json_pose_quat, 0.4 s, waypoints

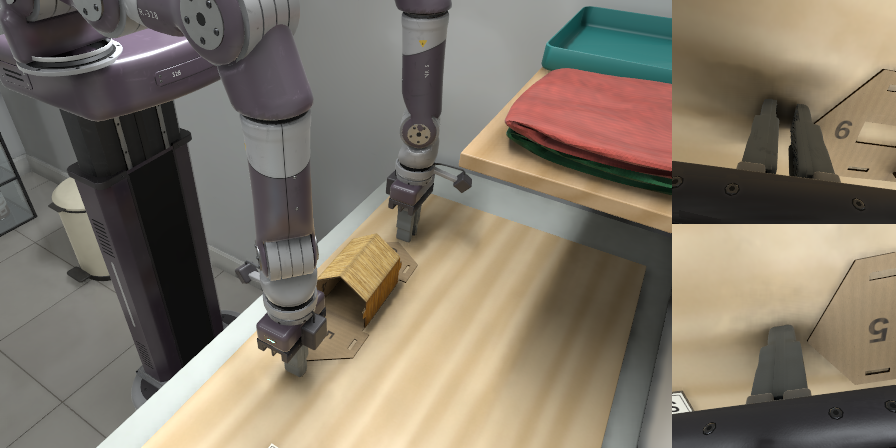R 416 -207 21, -1 1 -100, -3 100 1, 0. L 416 161 22, 0 -3 -100, 2 -100 3, 15. Base. Camera 715 -572 646, -42 67 -61, 84 54 0
{"right": {"position": [0.416, -0.207, 0.021], "rotation": [0.003, 0.013, -1.000, -0.006], "gripper": 0.000}, "left": {"position": [0.416, 0.161, 0.022], "rotation": [0.015, 1.000, 0.012, 0.000], "gripper": 0.015}, "base": [0.000, 0.000, 0.000]}

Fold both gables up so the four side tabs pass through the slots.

{"right": {"position": [0.422, -0.196, 0.020], "rotation": [0.007, 0.017, -1.000, -0.010]}, "left": {"position": [0.415, 0.145, 0.020], "rotation": [0.013, 1.000, 0.017, 0.001], "gripper": 0.000}}
